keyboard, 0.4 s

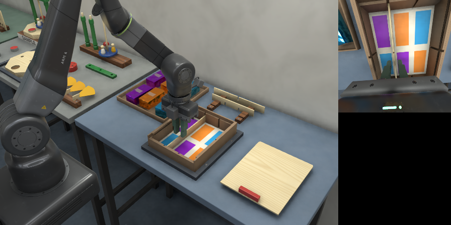R 7 716 868, 0 100 0, 75 0 -66, 18. Base. Camera 768, -2 59 80, 100 4 0

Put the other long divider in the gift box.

> d36 r32 w43 e17
